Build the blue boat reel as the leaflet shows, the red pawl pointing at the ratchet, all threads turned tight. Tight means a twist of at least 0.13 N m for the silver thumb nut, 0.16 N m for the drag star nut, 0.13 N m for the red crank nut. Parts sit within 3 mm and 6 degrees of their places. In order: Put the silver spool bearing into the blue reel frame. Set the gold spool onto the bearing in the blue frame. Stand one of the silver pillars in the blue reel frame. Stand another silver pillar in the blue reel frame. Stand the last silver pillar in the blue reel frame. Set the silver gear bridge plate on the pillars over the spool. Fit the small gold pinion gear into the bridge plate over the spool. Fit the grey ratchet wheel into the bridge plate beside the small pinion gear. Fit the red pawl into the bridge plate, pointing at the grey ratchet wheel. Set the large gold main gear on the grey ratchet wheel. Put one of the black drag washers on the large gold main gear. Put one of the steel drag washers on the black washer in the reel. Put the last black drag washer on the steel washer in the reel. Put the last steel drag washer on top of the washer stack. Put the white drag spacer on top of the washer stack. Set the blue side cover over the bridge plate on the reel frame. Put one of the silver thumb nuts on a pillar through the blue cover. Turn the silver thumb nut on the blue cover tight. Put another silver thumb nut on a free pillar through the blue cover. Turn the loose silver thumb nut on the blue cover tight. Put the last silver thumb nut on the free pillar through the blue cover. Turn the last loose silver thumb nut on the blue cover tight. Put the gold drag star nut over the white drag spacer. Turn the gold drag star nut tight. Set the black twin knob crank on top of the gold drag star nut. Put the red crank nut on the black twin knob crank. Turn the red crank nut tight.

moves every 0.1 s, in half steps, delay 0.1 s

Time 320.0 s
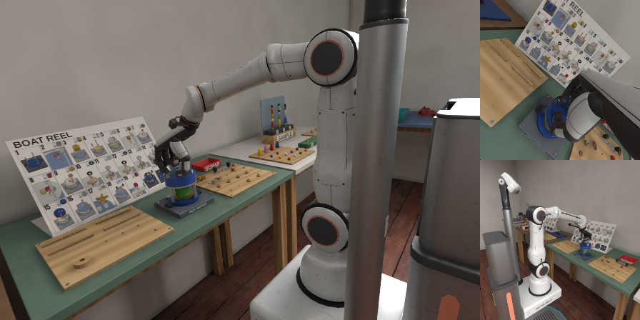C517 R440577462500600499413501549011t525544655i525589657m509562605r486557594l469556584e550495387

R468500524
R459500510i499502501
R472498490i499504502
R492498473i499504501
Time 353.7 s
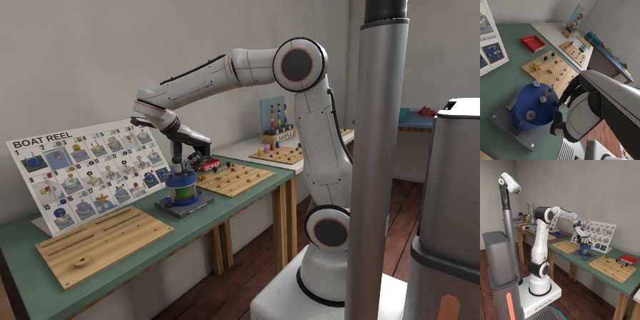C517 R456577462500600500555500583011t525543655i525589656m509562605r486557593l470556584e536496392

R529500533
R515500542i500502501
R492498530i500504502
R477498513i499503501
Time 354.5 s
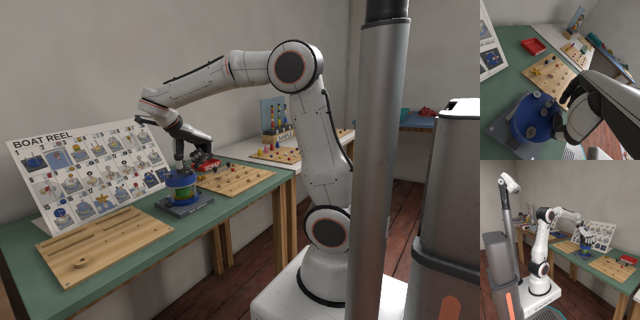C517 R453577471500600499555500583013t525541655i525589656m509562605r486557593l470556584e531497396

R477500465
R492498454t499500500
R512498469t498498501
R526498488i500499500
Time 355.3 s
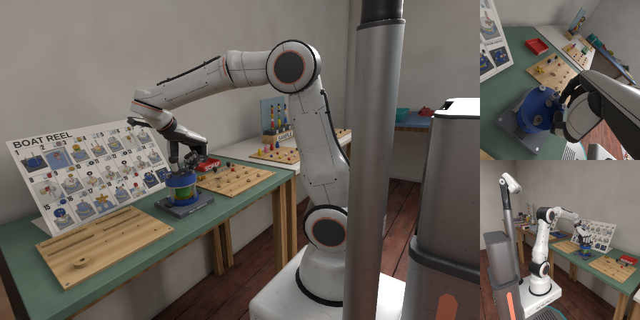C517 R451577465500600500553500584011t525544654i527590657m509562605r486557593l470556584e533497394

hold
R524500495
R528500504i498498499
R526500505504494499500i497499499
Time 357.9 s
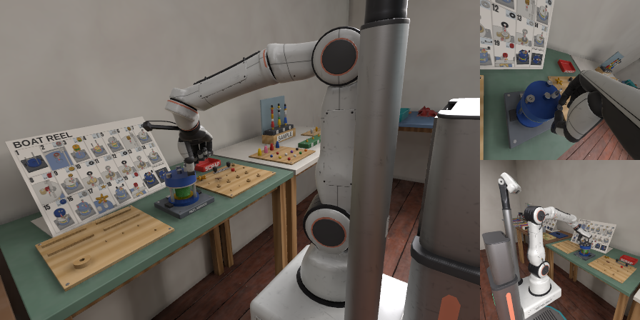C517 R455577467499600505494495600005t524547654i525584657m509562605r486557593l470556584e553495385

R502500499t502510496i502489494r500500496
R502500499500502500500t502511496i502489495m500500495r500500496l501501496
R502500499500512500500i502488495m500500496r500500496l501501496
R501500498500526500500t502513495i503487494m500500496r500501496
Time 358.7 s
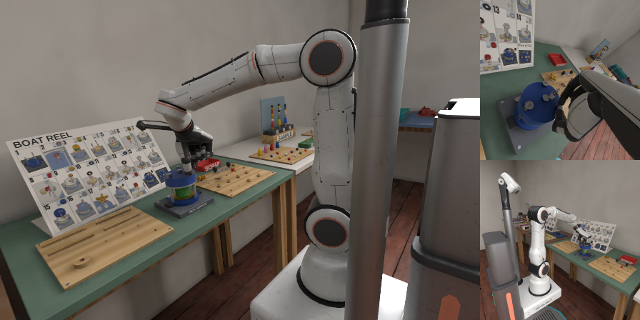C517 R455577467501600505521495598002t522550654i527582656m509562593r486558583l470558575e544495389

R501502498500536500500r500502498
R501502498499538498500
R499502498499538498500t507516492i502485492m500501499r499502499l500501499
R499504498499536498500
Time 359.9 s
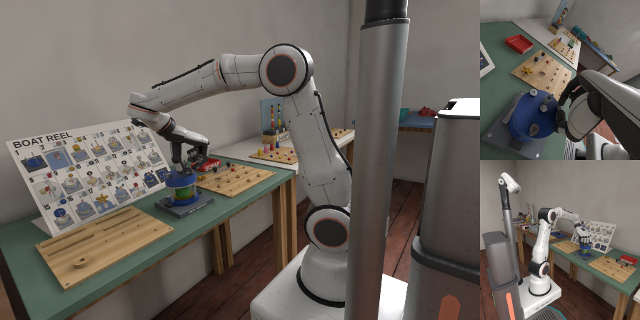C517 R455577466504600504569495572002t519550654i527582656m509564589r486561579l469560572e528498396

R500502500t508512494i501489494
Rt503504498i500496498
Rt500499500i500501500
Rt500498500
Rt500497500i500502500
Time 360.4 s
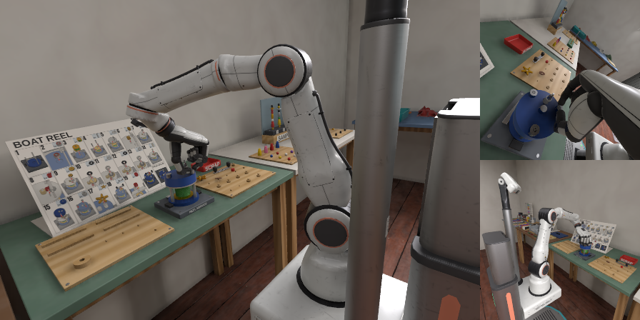C517 R455577466504600504569495572003t519549653i527583656m509564589r486561579l469560572e527499396

Rt500497500i500503500
Rt501495500i499506500m500499502r500499502l500499502
Rt503497501i499506501m500499508
Rt503498501i498503501m500497510r500497508l501497507
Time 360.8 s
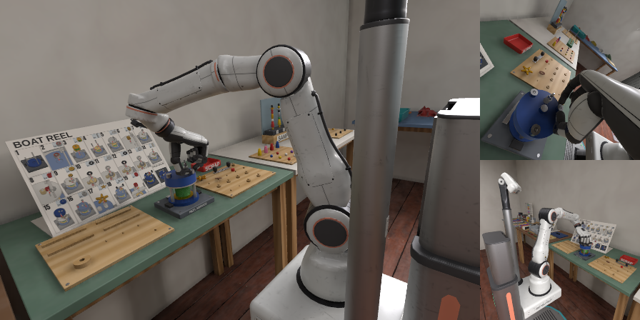C517 R455578466504600504569495572010t520545653i526588656m509563591r486560580l468559573e527499396

Rt503500501m500499510r500498506l502496506
Rm500500508r500496506l501498507
Rr500498505l500501504
Rt501500500l500501504
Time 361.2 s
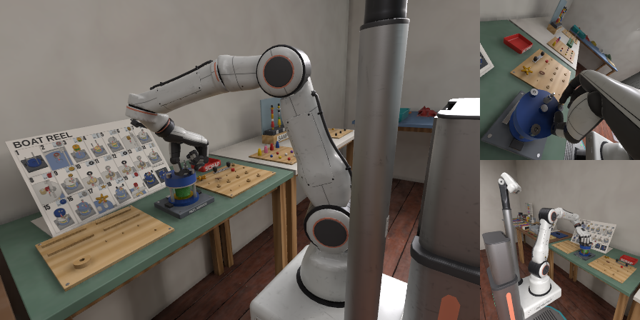C517 R455578466504600504569495572011t523544655i525590657m509561603r486556588l469556581e527499396

Rm500500501r500500503
R502494499m500500501r500501502
R502482499r500501502l501499501
R502466501t500497500i499502500
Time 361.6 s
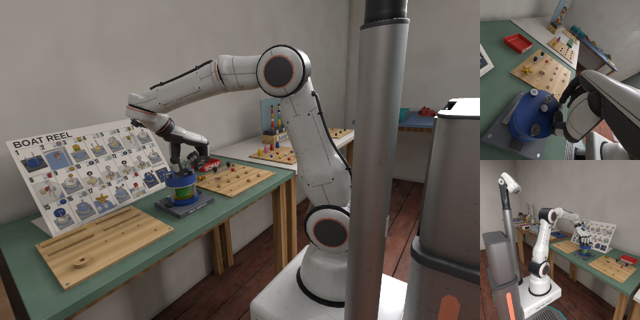C517 R455577466504600504569495572011t524544655i525590657m509561605r486556592l469556584e527499396

R502452512500498500500t500493500i499506499
R502444527500496500500
R499446552498492501500
R496456576498486501500i500501500
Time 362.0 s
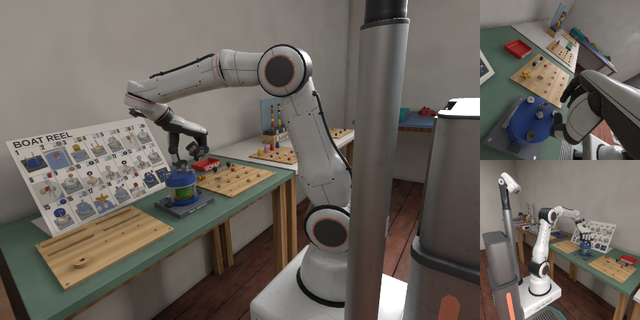C517 R454566470504600504568495574020t524538655i524595656m509562605r486557593l470556584e527499398

R495476593500482500500
R496492604502480501500
R494512606502480501500
R494524606503480503500
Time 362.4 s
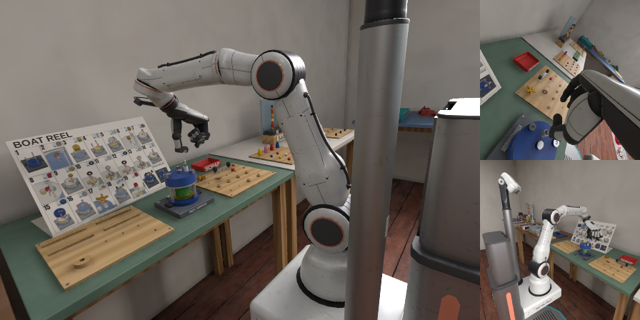C517 R453562491504600503557496582021t524537655i524596656m509562605r486557593l470556584e523501405

R493542602503482503500
R494552592503484503500
R495570581502484501500
R497580568503486503500
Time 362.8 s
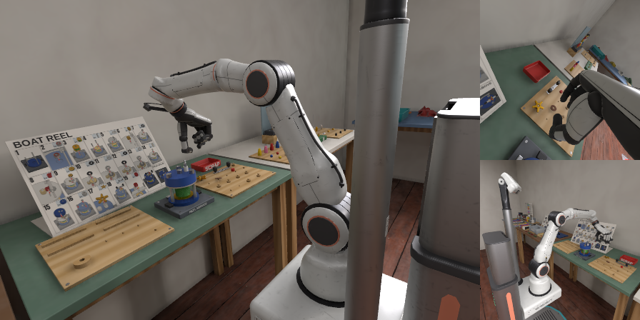C517 R451572512503600502546497589021t524537655i524596656m509562605r486557593l470556584e518506414

R499592551503490503500
R499592530503494503500
R498580513
R501558502
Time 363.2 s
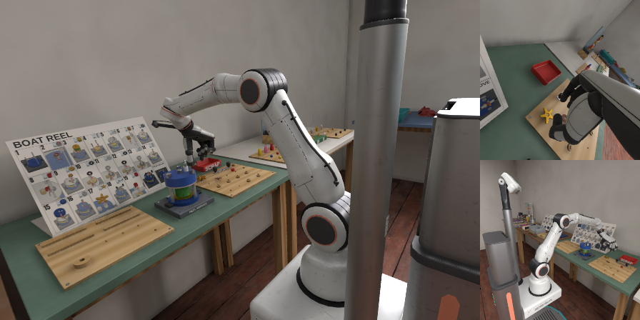C517 R451591522502600502540497592021t524537655i524596656m509562605r486557593l470556584e516509419

R501528498
hold
hold
hold
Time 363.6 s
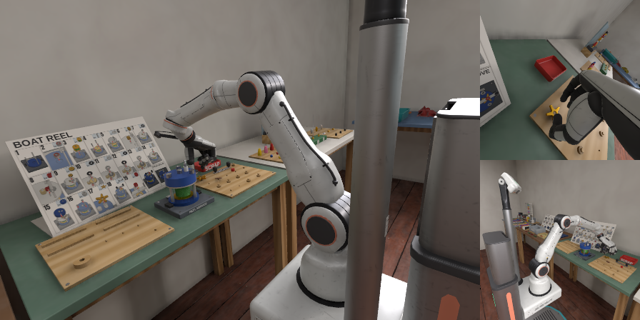C517 R451597522501600503540496592021t524537655i524596656m509562605r486557593l470556584e515509419

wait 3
R501514498
R501530498
R501536498500502500500
R502528499
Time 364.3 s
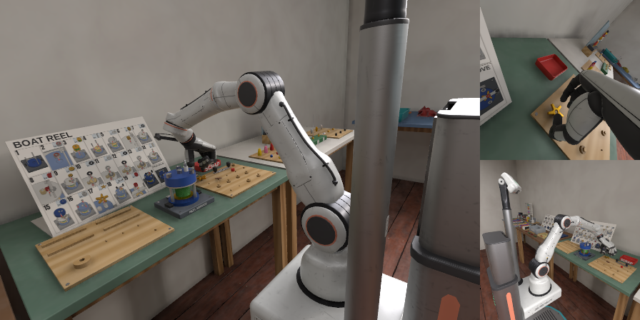C517 R451601522502600503540496592021t524537655i524596656m509562605r486557593l470556584e514510420

R502516499
hold
hold
Rt500504500i500498500
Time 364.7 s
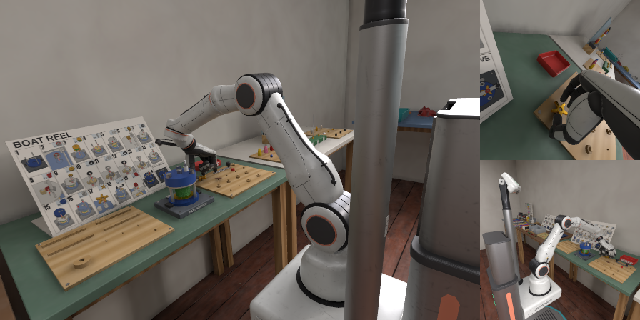C517 R451605522502600503541496591021t524537655i524596656m509562605r486557593l470556584e514511421

Rt500506500i500496500
Ri500496500
Ri500495500
Ri500495500
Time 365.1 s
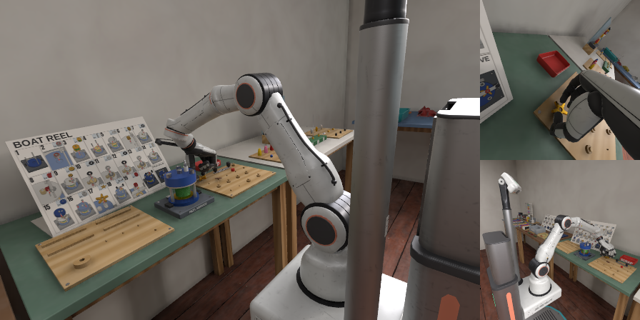C517 R451604522502600503541496591013t524543655i524592656m509562605r486557593l470556584e514511421

Rt500501500
Rt500502500i501495500
Rt500503500i501495500
Rt500504500i501495500
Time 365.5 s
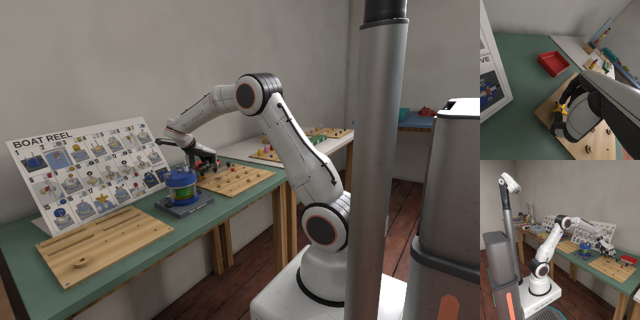C517 R451604522502600504540496591009t525544655i525587657m509562605r486557593l470556584e514511421

Rt500504500i500495500
Rt500499500i500495500
Rt500501498i500497498
Rt500504498i501496497m500500497r500501497l500500497
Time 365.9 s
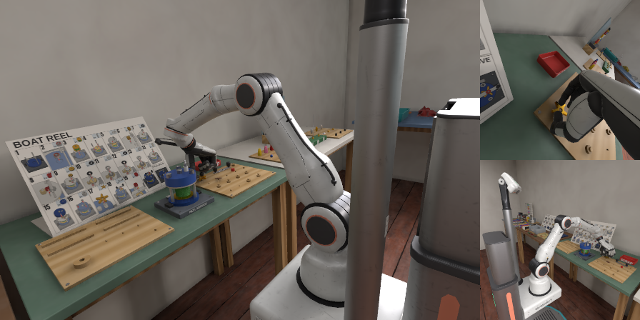C517 R451604522502600504540496591008t525544655i525584658m509562605r486557593l470556584e514511421

Rt500507497i501495496m500499495r500500496l501501496
Rr500500496
Rt500507498i501493497m500500495r500500496l501501496
Rm500500495r500500496
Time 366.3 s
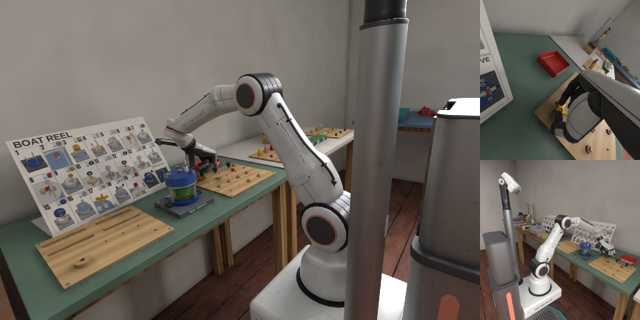C517 R450604522502600503541496591007t525544655i525585657m509561600r486557589l470557580e514511421

Rm500500496r500501496l500501497
Rm500500496r500501496l500501497
R504498499m500500496r500501496l500501497
R504484499m500500496r500501496l500501497
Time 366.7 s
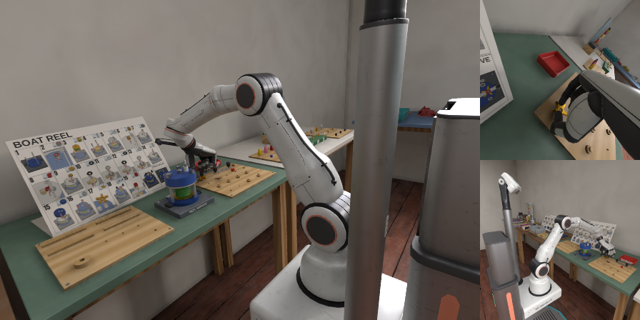C517 R450604522502600503540496591007t525544655i525585657m509561594r486558583l469558576e514511421

R503466497m500501497l500501497
R503440497m500502498r499502498
R500424494500496500500i501494497m500502498
R499410477500490500500t499506498m500502498r499502499
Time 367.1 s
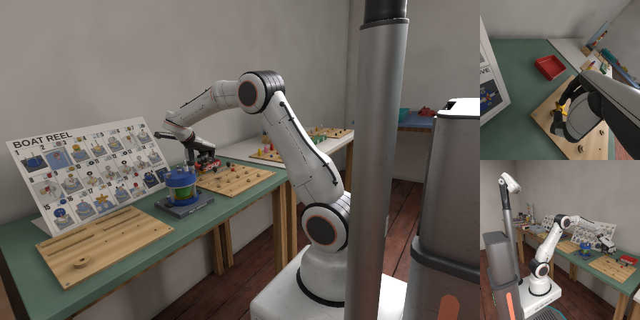C517 R451593522501600504540496592008t525544655i525585657m509563590r486560580l469559573e516509418

R498402459500482500500t499504498i501496498m500501500r500501500l501500500
R497406440500474500500m500500503r500500502l501499502
R496416424500468500500t500505498i501495498m500499503
R494432412500462500500t500506498r500500501
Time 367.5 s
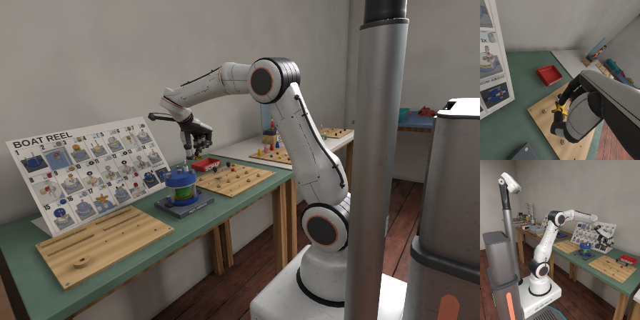C517 R450574510501600504522496597009t524544655i525585657m509563592r486560582l469558574e526501407

R494440404498458501500i501494497m500500499r500501499l500501499
R495452399498456501500t500507498i501493497m500501498r500501498
R494464397498454501500t500507497m500501498l500501498
R495480401498456501500r499501498
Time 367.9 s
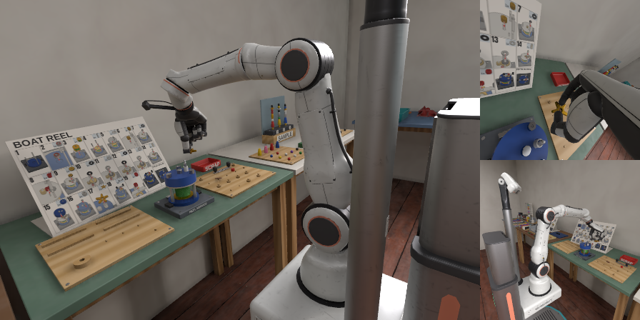C517 R448563488499600505489495599009t524545655i525585657m509564590r486560581l469559573e541495393

R496492411498462501500m500500499
R497508442498474501500
R498518471496486501500
R499516490
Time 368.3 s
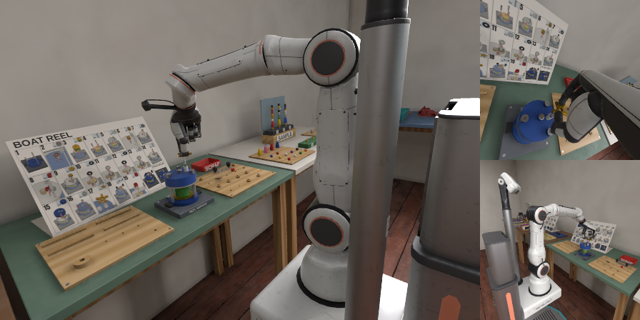C517 R447564474499600505468495595009t524545655i525585657m509564589r485561580l469559572e550495387

hold
Rt500505498i501494497
R502498501t500504499i501496498m500500501r500500501l501499501
Rm500499503r500499502l501499502
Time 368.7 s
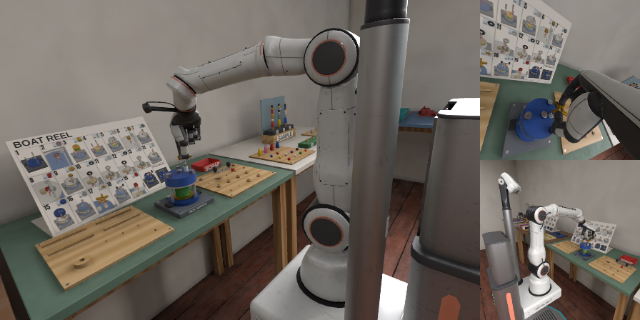C517 R446565474498600503468496595009t524545655i525585657m509564590r485561580l469559572e550495387

Rt500504498m500499504r500499503l501499503
Rr500499503
hold
hold
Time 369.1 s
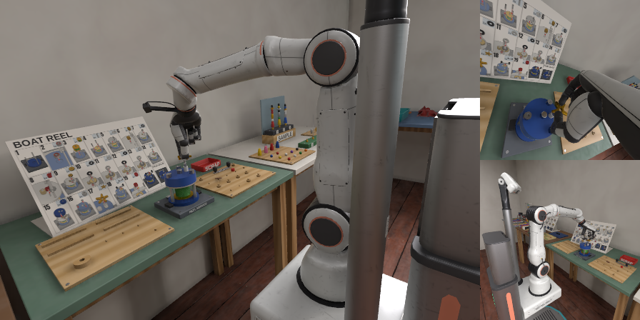C517 R447565474498600503469496595008t524544655i525585657m509563593r486559583l469558575e550495387

R502502499499500498500m500500501l501499501
R500506500500500494500
R500508500500500494500
R500510500501500496500
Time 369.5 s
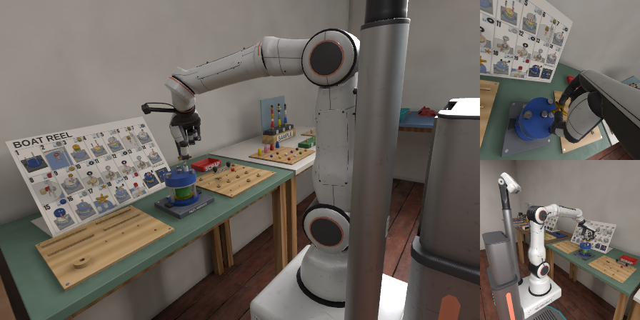C517 R447566474501600503468497595008t524544655i525585657m509563594r486559584l469557576e549495388

R502510501
R502510499
R502510499
R502510499
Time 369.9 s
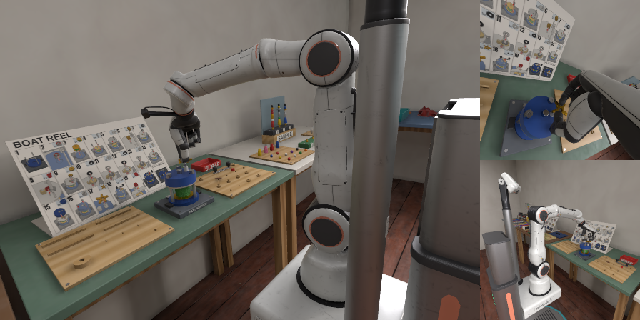C517 R447569474502600504468497595008t524544655i525585657m509563594r486559584l469557576e548495388

R502510499
R502508499
R502508499
hold
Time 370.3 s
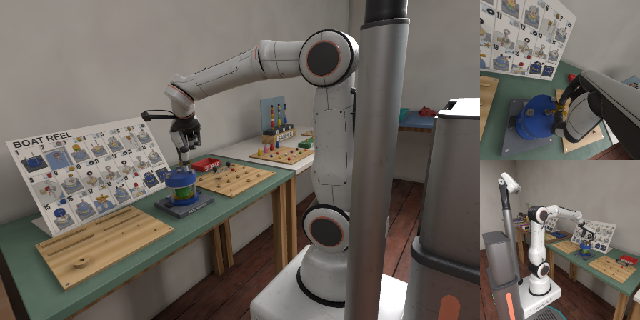C517 R447571474502600504468497595008t524545655i525585657m509563594r486559584l469557576e548495388

hold
R502498501
Ri501495498
Rt500502500i500497499
Rt500501500i500501500
Rt500499500
Rt500498500i500502500
Rt500497500i500503500
Rt500497500i500504500
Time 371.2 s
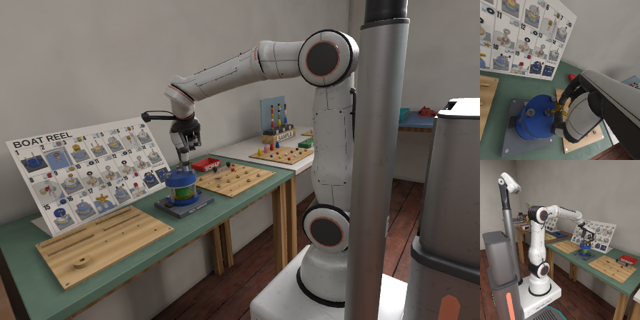C517 R447571474502600504468497595010t525543655i525586658m509563594r486559584l469557576e548495388

Rt499495499i499506499m500499504r500499503l500499502
Rt500498499i499504499m500499507r500498506l500500504
Rt500501500m500500508r500499507l500500504
Rm500500506r500499506l500501504
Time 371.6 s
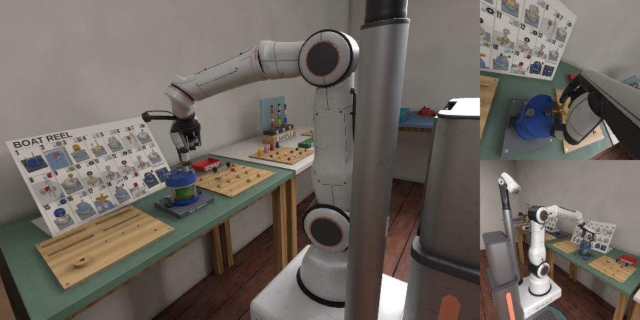C517 R447571474502600504468497595016t524539654i525592657m509562600r486558588l469557579e548495388

R502494499t499496500i499505500m500500504r500500503l500500502
R502482499498500501500t499493500i499507500r500500502l501500502
R502474499497500503500t499495500i499504500r500500501
R502472501497500503500t499493503i499506503l501499501
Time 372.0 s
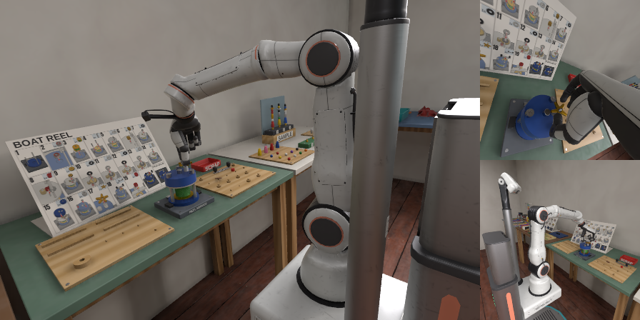C517 R446569474502600503468498595023t523536655i524598657m509562605r486557593l469557582e548495388

R501474504496500501500t496491512i498510513l500499501
R499476504496498501500t498488518i498514520l500499501
R497482509496500501500t502488516i499511515l501499501
R492492515t502493509
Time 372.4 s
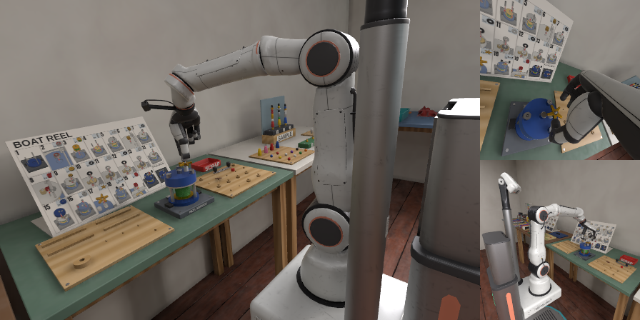C517 R446564475500600500468500595042t521523670i521612675m509562605r486557594l469556584e548495389

R489500520i500502501
R490504522t500499501i500501501
R493502517t501498501
Rt499498500
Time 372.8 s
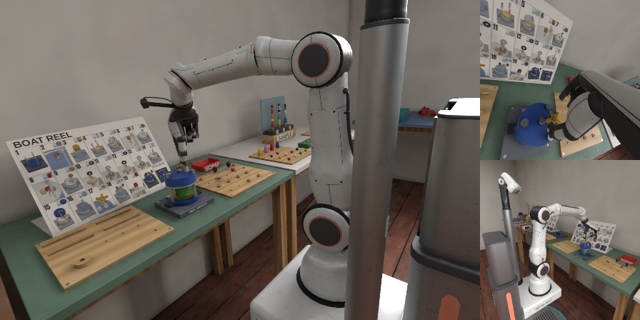C517 R444564479500600499468501595049t523518676i521616678m509562605r486557594l470555584e544495391

hold
hold
R502498499
hold
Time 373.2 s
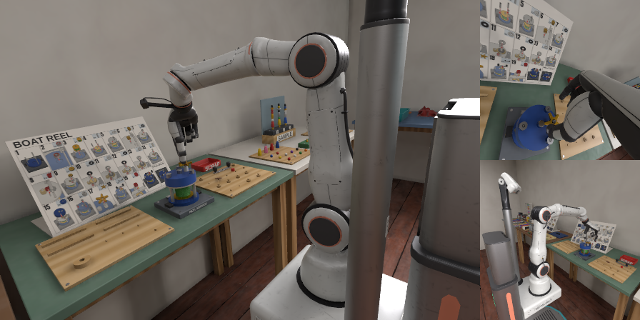C517 R443564480500600499468501595051t522517676i521616678m509562605r486557594l470555584e544495391

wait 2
R502506499
R502514499
R502518499
R500516500
R494508500
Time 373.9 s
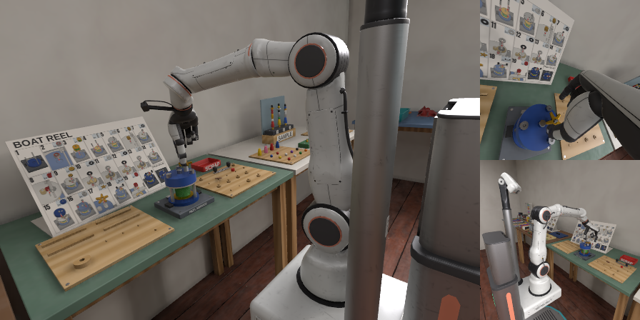C517 R443567480500600499468501595051t522517676i521616678m509562605r486557594l470555584e543495392

R486502502
R478500511
R474500518
R479498534
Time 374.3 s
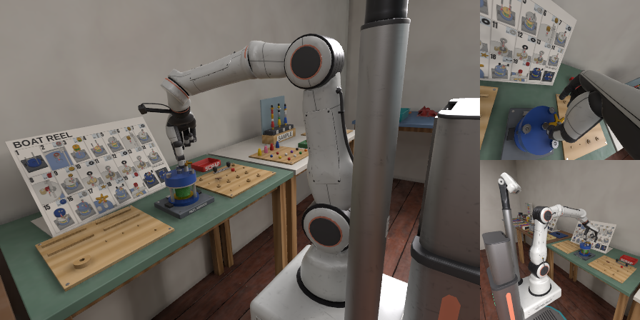C517 R439568481500600499468501595053t520515676i521616678m509562605r486557594l470555584e539496394

R491498545t501503501
R510500547
R527500542t498505500
R543498525
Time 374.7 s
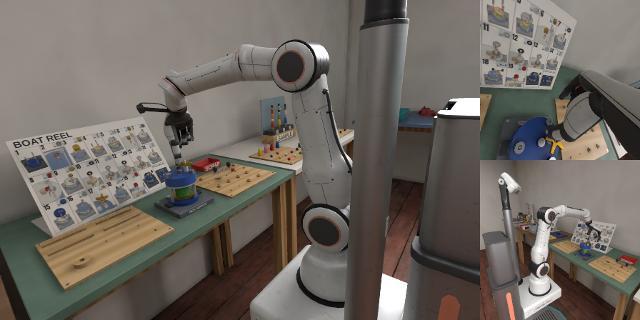C517 R438568490501600499468501595052t524516677i521616678m509562605r486557594l470555584e536497398

R552498507
R550498487t496500500
R539498469t496498500
R520498456
